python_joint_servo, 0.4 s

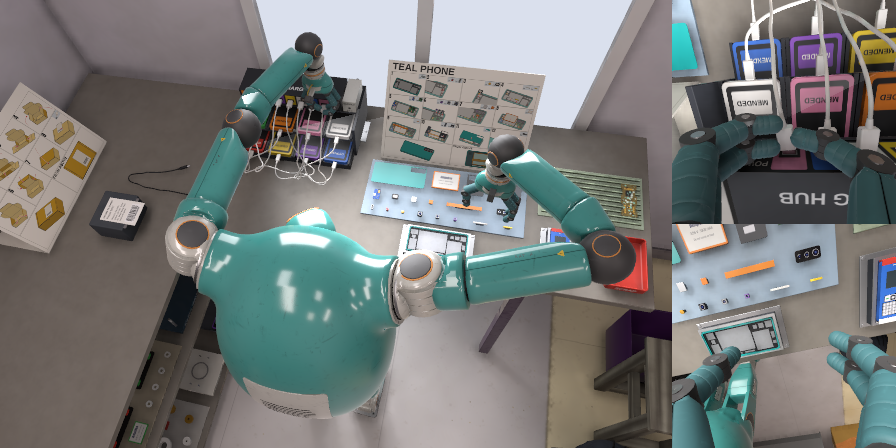R joints 83 102 -77 126 -78 79 -38, 326 -371 194, -1 0 -100, -19 -98 0, 85, tips 0 -51 146, 12 50 147, -12 50 147. L joints 91 22 -62 30 -96 92 107, 613 116 145, -6 -7 -100, 13 99 -8, 7, tips 0 14 131, 12 -9 132, -12 -10 131. Torso joints 486. Base. Camera -357 -240 1348, 44 18 -88, 21 -97 -9
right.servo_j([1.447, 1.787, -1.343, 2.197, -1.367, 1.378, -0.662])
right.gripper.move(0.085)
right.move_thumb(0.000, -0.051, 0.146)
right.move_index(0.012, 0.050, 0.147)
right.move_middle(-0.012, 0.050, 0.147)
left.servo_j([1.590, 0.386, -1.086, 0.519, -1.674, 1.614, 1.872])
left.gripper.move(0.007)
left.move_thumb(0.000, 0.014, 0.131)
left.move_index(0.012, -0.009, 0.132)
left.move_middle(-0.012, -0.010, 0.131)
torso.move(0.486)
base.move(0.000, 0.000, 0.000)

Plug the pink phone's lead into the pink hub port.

right.servo_j([1.448, 1.792, -1.341, 2.201, -1.366, 1.377, -0.662])
right.gripper.move(0.084)
right.move_thumb(0.000, -0.051, 0.145)
left.servo_j([1.497, 0.579, -1.065, 0.991, -1.653, 1.644, 2.079])
left.gripper.move(0.000)
left.move_thumb(0.000, 0.000, 0.121)
left.move_index(0.012, 0.006, 0.124)
left.move_middle(-0.012, 0.000, 0.125)
